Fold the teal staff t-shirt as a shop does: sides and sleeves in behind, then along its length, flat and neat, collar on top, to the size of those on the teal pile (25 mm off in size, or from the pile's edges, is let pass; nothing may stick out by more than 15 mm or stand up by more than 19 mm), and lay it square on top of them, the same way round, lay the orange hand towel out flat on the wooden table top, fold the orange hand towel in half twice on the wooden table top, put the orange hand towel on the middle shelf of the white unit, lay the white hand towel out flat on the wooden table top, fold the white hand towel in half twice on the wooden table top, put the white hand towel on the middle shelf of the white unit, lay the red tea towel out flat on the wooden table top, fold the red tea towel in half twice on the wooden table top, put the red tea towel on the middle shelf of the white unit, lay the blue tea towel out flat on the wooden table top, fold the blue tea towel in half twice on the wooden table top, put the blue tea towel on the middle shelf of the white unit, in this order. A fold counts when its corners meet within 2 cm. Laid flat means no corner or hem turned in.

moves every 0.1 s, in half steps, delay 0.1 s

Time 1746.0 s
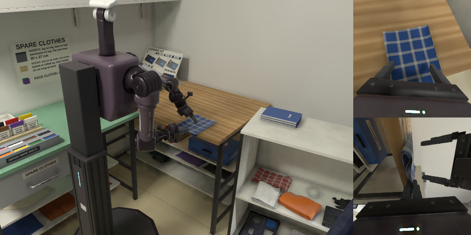C525 R528712651587505550504400502005e473677551 L529701670546584530554500416076e435612674

R503472503 L429464528499490501500
R507464505 L420464531499490501493e440470540
R505466503 L416466532499490501500e435468539
R505464503499500501500 L417468530499490501493
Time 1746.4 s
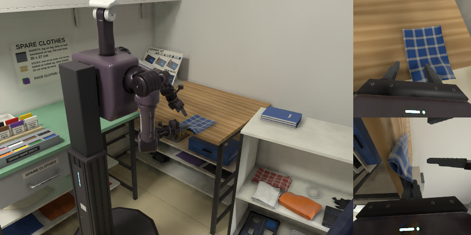C525 R529706652586505550505400503005e475677549 L515694676544584532559499419068e421605683

R505466503 L423474528500492503500
R505466503499498501500 L434474522499490501500
R505470503 L444480515494482500500
R505472503501498501500 L454482511490476495496
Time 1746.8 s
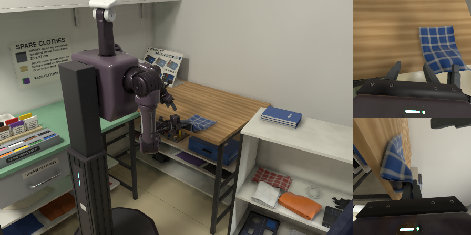C525 R530698654586507551506400504005e477677547 L498689681541585534568496427056e408602688

R507472505501496501500 L457482509491474492500
R508474503499496501500 L457484509491472492500
R508474503499498501500 L460484506489472491500
R508472503500498503500 L461486505488472492497
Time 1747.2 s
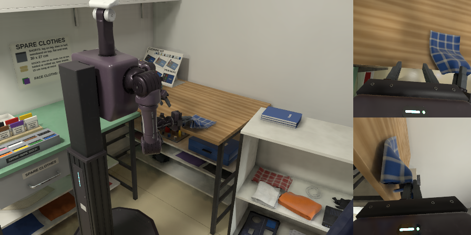C525 R532693655584509553507400505005e479677546 L489685684539585535581486444053e399602690

R510472505 L463486503489472494500
R510474505499498501500 L466486504491472492500
R510474505499496501500 L466488504491472492500
R508474503 L466488504489472491496e472494501
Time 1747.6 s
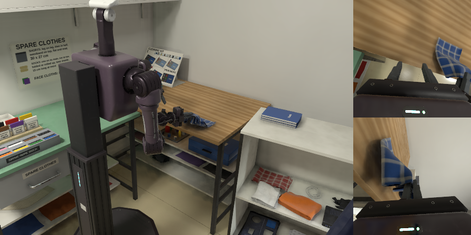C525 R534688657583510554509401506005e482677545 L482683685537586536590478461054e392602690

R508474503499498501500 L467488502488472492500
R508472503499498501500 L467488502488472492500
R508472503500498503500 L467490502491472492500
R507472502500498503500 L469492501491474492497
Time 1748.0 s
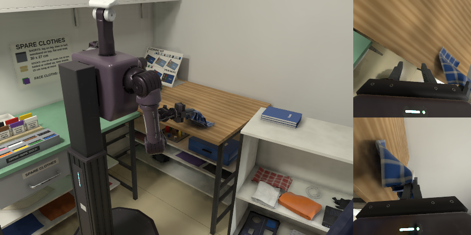C525 R536681658582512556510401507005e484677545 L474681686534586537594468486046e386602690

R506472500499496501500 L469490501488474492500
R504472499 L469490501488472492500
R504470496499498501500 L470490502491472492500
R504470496500498503500 L469492504491472492497
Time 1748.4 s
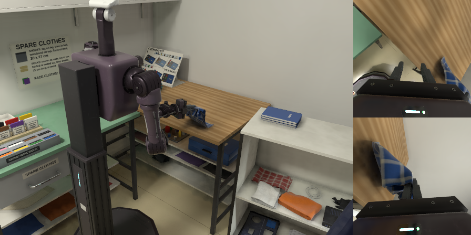C525 R537675658581514557511401509005e485676545 L467679687532588536592462509043e379602690

R504470496500496503500 L469492504489472491500
R503470495 L469492504488472492500
R502468493499498501500 L469492504489472494500
R502468493497496503500 L470490502491472492500
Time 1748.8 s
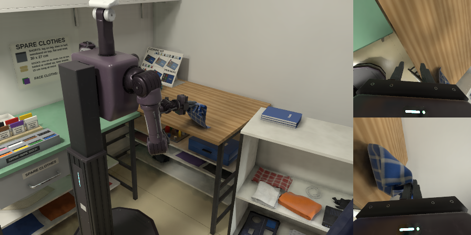C525 R538669657579516559513401510005e487676544 L460677688530589535585458532044e372602688

R502468493 L470492502489472491500
R501468492500498503500 L470492502489474491497
R501468492498498504500 L471492504489474494500
R499466490497496503500 L473494503489472494500
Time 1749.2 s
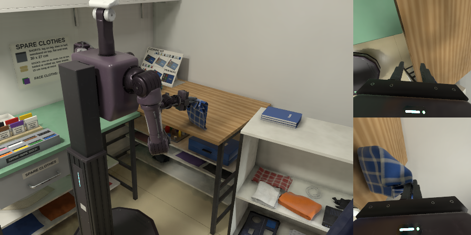C525 R538662656577519561515402512005e488676545 L454676690529590534574457552041e365602686

R501466489499496501500 L473494503489472491500
R501466489500498503500 L474494501491474492500
R499472490500498503500 L479494500492478494500
R499480493 L484496500493484495500
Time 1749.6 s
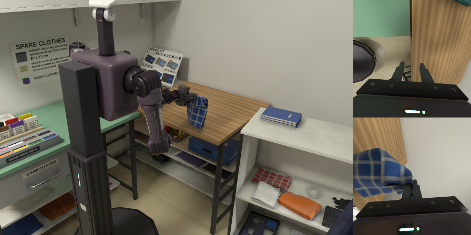C525 R538656655576520562516402513005e488676545 L449675690528590533561457567041e359602684

R500490494
L499498499500498500500
hold
hold
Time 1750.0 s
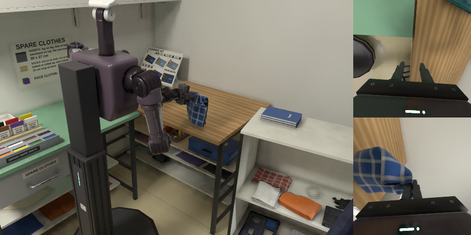C525 R538655654576520562516402513005e488676545 L448675691527591532558458570041e358602683

R500498497
hold
R502498496 L503498495
R502498496
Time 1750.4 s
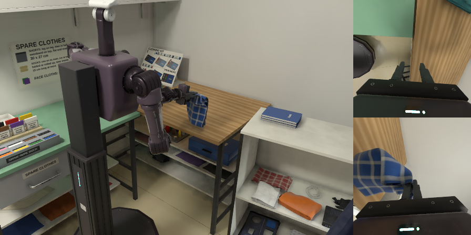C525 R538655654576520562516402513005e489676545 L448675691527591532558458569041e358602684

hold
hold
hold
hold
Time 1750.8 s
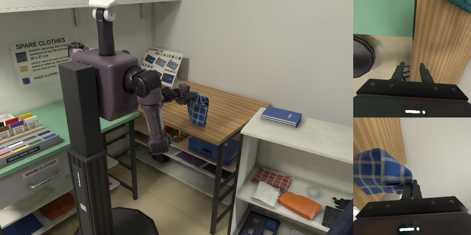C525 R538655654576520562516402513005e489676545 L448675690527591532558458569041e359602684

B498496500
B492486500
B485473500
B479462499
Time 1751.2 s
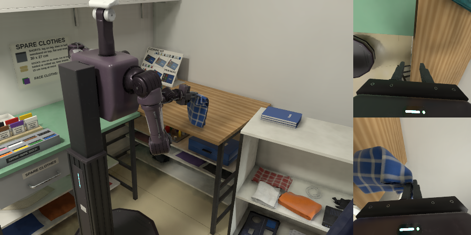C525 R541655647576521562516402513005e491676538 L451675683527591532558458570041e361602678

R505496485500498500500 L504492486 B475454499
B472449500
R500500500500500500500 B471448500
B473451499
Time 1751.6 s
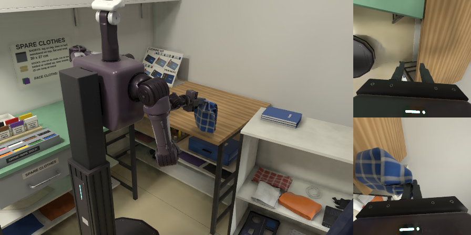C525 R550655624576521562516402513005e500676515 L460674660527591532559458569041e370602655

B476456499
B480464500
B486475500
B493488500
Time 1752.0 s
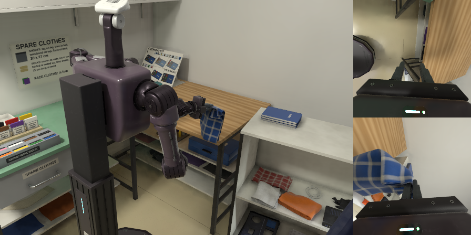C525 R557655606576521562516402513005e507676498 L467674643527591533559458569041e377602637

R494498505 B498494500
B500489501
B500477502
B499465503
